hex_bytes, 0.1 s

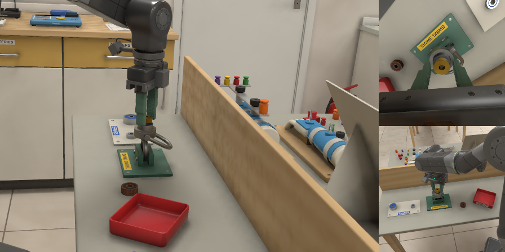R -72 377 1128, 0 100 0, 39 0 92, 40. Camera 493, 2 33 94, 100 -7 0

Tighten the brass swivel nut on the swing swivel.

7FD8088047FF801550A27
